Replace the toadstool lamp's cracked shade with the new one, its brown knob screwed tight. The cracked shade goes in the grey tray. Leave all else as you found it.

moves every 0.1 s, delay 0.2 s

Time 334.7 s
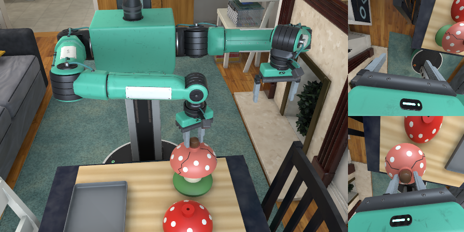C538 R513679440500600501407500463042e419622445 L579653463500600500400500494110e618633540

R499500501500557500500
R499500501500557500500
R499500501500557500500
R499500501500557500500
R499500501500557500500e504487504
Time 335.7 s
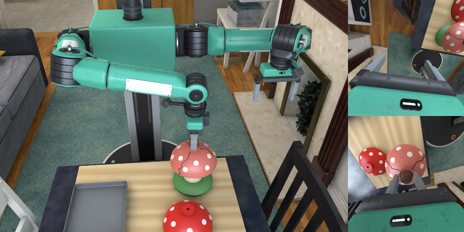C538 R513679440500600501514499599042e421612448 L579653463500600500400500494110e618633540

R499500501500557500500e505486506
R499501501500557500500
R499500501500557500500
R499500500500557500500
R499500500500557500500e508483510
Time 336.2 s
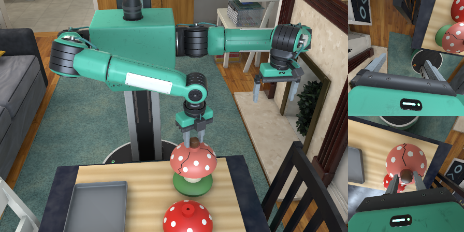C538 R513679440501600501593499537042e422605450 L579653463500600500400500494110e618633540

R499500501500557500500
R499500502500557500500
R499500501500557500500
R499500500500553501500
R499500501500533500500
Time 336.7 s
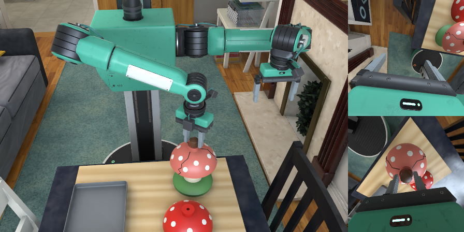C538 R513679440501600501579500438042e425596455 L579653463500600500400500494110e618633540

R499500501500512500500
hold
R498500501500500500460
R499501501500500500460
R499500501500500500464
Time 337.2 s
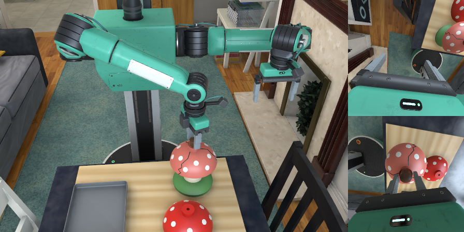C538 R513679440500600501539500408042e427592458 L579653463500600500400500494110e618633540

hold
hold
hold
R499500501500477500500
R499500501500454500500
R499500501500444499500
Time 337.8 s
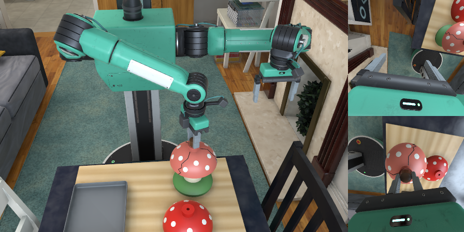C538 R513679440500600501541500409031e427592458 L579653463500600500400500494110e618633540

R499501502500443499500
R498501502500444499500
R498501503500444500500
R498501503500443500500
R498501502501443500500
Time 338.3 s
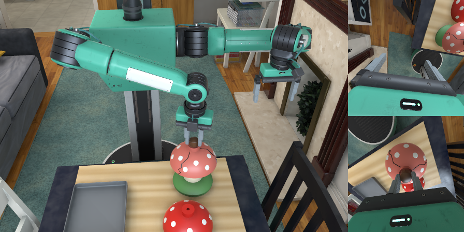C538 R513679439501600500599499487031e423600453 L579653463500600500400500494110e618633540

R497501502501443500500
R497501502500443500500
R497501502500443500500e499511496
R497502502501443500500
R497502502500444500500
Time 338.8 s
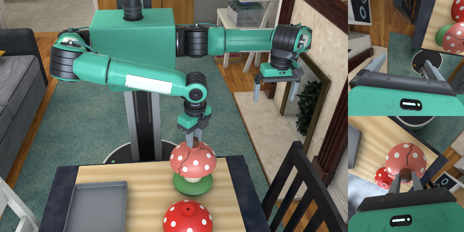C538 R513678440501600500560499580031e421608449 L579653463500600500400500494110e618633540

R497502502500444500500
R497502500500444500500
R497502500500443500500
R497502500500443500500
R497502500500443501500
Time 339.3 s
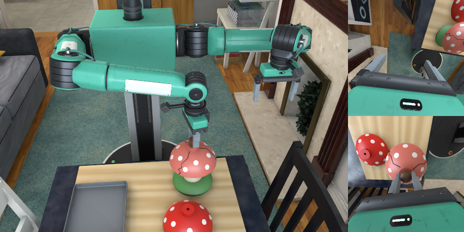C538 R513678440501600500463500593031e420614447 L579653463500600500400500494110e618633540

R498502500500444501500
R498502500500444500500e502506499
R498502499500443500500
R498502499500443500500
R499502499500443500500
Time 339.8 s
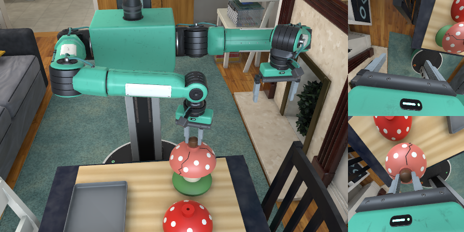C538 R513678440501600501401501515031e419619445 L579653463500600500400500494110e618633540

R499502499500447500500
R499502499500464500500
R499502500499482499511
hold
R500502500500499500500
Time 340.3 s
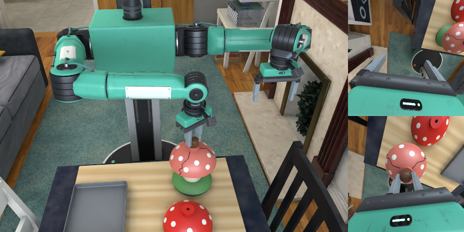C538 R512678440500600501424501436031e419623445 L579653463500600500400500494110e618633540

R499501501
R499500501500504500500
R498500501500523500500
R499500501500544500500
R499501501500555500500
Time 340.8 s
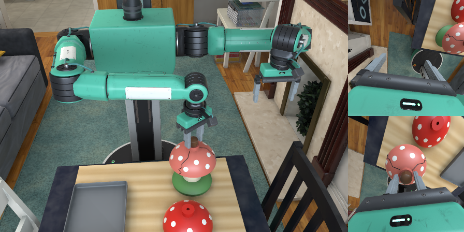C538 R513679440501600501422501438042e419623444 L579653463500600500400500494110e618633540

R499501501500557500500e502488503
R499500501500557500500
R499499501500557501500
R499500501500557500500
R499501501500557500500
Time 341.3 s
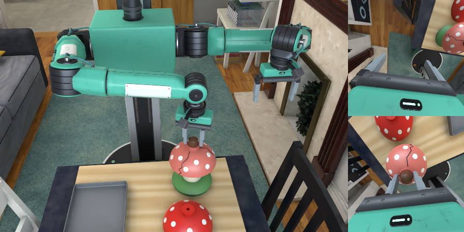C538 R513679440501600501405500533042e419619445 L579653463500600500400500494110e618633540

R498500501500557500500
R499500501500557500500
R499500501500557500500
R499500501500557500500
R499500501500557501500
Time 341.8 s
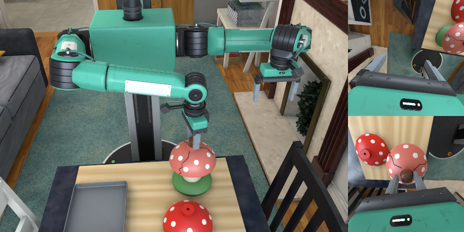C538 R512679440501600501481499598042e420614447 L579653463500600500400500494110e618633540

R499500501500557501500
R499501501500557500500e505484506
R499500501499557500500
R499500501500557500500
R499500501500557500500
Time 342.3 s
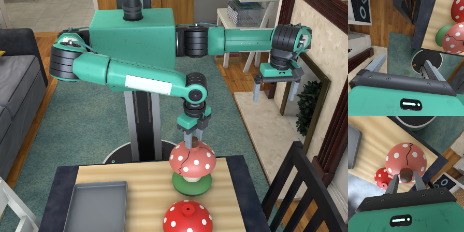C538 R512679440501600501575499566042e421608449 L579653463500600500400500494110e618633540

R498500500500557500500
R498500501500557501500
R499500501500557500500
R500500501500557500500
R499500501500557500500
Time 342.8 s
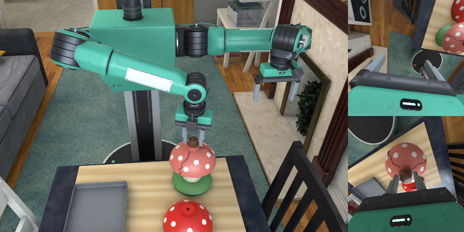C538 R512679440500600501595500467042e423600452 L579653463500600500400500494110e618633540

R499500501500553500500
R498500501500533500500
R499500501500513500500
hold
R499501501500500500460
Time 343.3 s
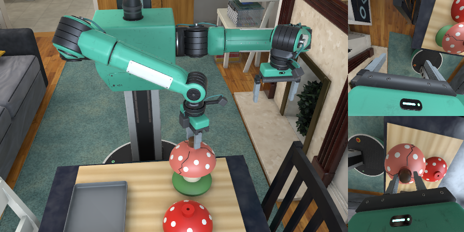C538 R512679440501600501541500409042e426593457 L579653463500600500400500494110e618633540

R498501501500499500460
R499501501500499500465
hold
R499500499
hold
hold
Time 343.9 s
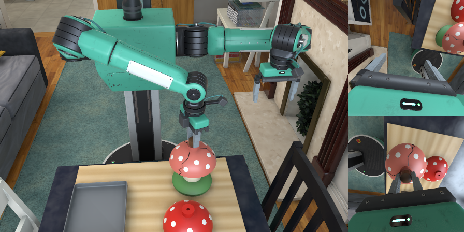C538 R512679440501600501540500408031e426593457 L579653463500600500400500494110e618633540

hold
R499501500500477500500
R499501500500454500500
R499501500500444500500
R499501500500443499500
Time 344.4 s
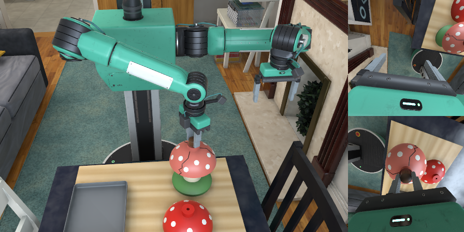C538 R512679440500600501559500419031e426594456 L579653463500600500400500494110e618633540

R499501500500442499500
R499501500500443500500
R499501500500442500500e498513494
R499501500500442500500
R499501500500443500500
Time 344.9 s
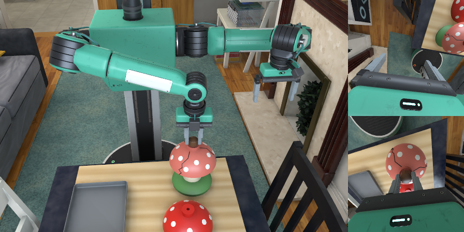C538 R512679440500600501600500509031e422603451 L579653463500600500400500494110e618633540

R499501500500443499500
R499501500500443499500
R499501500500442499500
R499501500500442499500
R499501500500443499500
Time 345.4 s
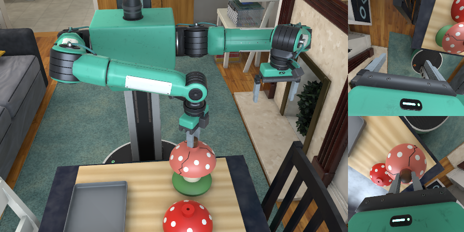C538 R512678440500600501542499591031e421609448 L579653463500600500400500494110e618633540

R499501500500443499500
R499501500500443499500
R499501500500442500500
R499501500500443500500
R499501500500442499500e501506499
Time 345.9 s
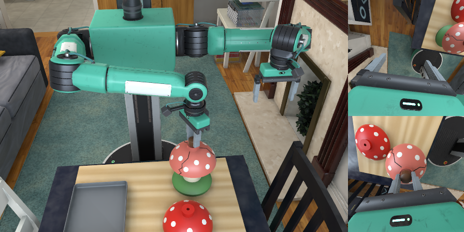C538 R512678440500600500443500582031e419616446 L579653463500600500400500494110e618633540

R499501500501442499500
R499501500500443500500
R499501500500443500500
R499501500500443499500
R499501500500446499500
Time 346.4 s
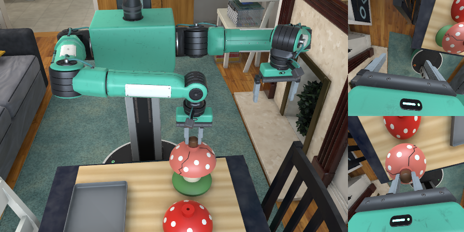C538 R512678440500600500400500492031e419620445 L579653463500600500400500494110e618633540

R499501500500463500500
R499501501500482500511
hold
hold
R499500501500500499500
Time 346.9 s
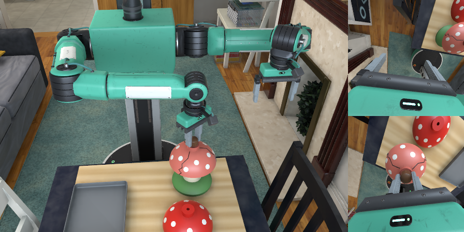C538 R512678440500600500427500432041e419623445 L579653463500600500400500494110e618633540

R499500501500504499500
R499500501500523500500
R499500501500544500500
R499500501500555500500
R498501500500557500500
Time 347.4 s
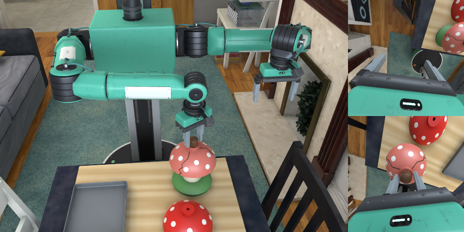C538 R512678440501600501413501450042e419623445 L579653463500600500400500494110e618633540

R499501501500557500500e503488503
R499500501500557500500
R499500501500557501500
R499500501500558500500
R499500501500557500500
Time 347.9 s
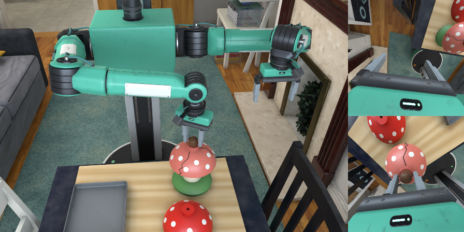C538 R512678440500600501413500550042e419618445 L579653463500600500400500494110e618633540

R499500501500557500500
R499500500500557500500
R499500501500556500500
R499500501500556500500
R499500501500557500500
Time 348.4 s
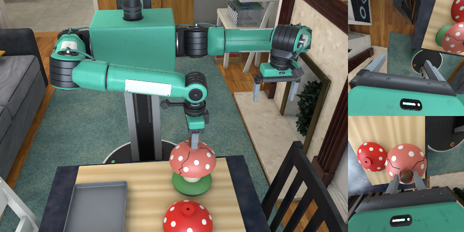C538 R512678440501600501500499600042e420614447 L579653463500600500400500494110e618633540

R499500501500557500500e505484506
R499501501500557501500
R499500501500557501500
R499500501500556500500
R498500500499557500500
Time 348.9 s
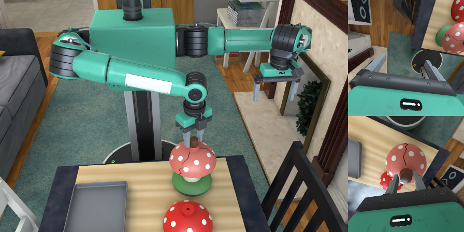C538 R512679440500600501587499550042e421607449 L579653463500600500400500494110e618633540

R498500501500557500500
R499500501500557500500
R499500501500557500500
R499500501500557500500
R499500501500553501500
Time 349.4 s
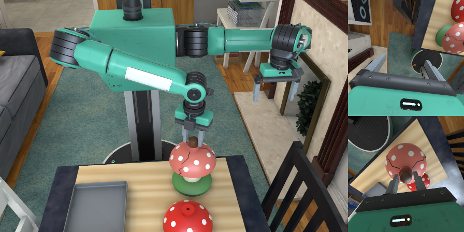C538 R512678440501600501587500450042e423599453 L579653463500600500400500494110e618633540

R499500501500534501500
R499500501500513500500
hold
R498501501500499499460
R499501501500499500460
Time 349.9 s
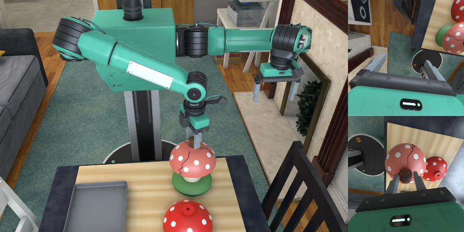C538 R512678440500600501541500409042e426594456 L579653463500600500400500494110e618633540

R499500501500500500461
hold
hold
hold
R500500500500477500500
R499500501500453500500
